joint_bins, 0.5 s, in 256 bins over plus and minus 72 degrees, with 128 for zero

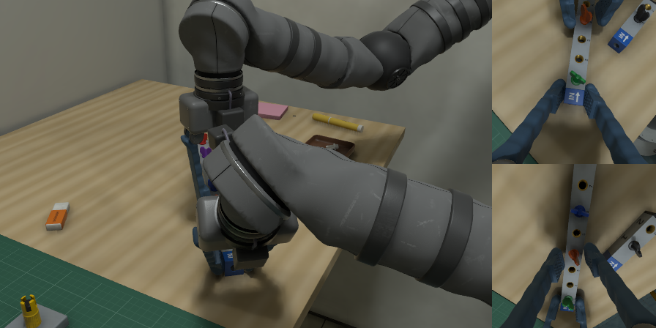R joints 51 1 -30 66 148 143 -136, 629 -86 845, 0 0 -100, -95 -31 0, 29. L joints 45 13 -35 68 95 -101 -29, 624 24 820, 2 -59 -81, -100 -4 0, 24. Camera 686 507 1207, -14 -88 -46, -99 15 1

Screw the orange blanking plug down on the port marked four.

128 128 128 128 127 128 127 0 128 128 128 128 128 128 128 0
